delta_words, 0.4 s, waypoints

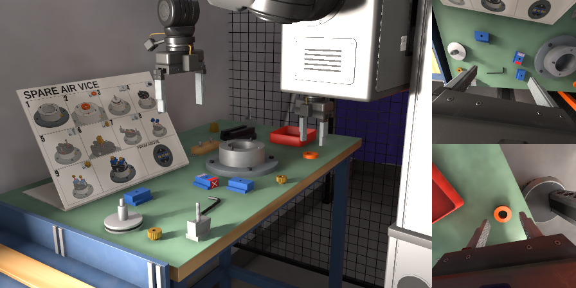R 288 371 1343, 1 100 0, 62 -1 -79, 64. L -83 199 1061, 0 100 0, 69 0 73, 110. Base. Camera 427, 0 27 96, 100 2 0

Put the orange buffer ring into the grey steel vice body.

R down 22 tipaway 0 L near 1
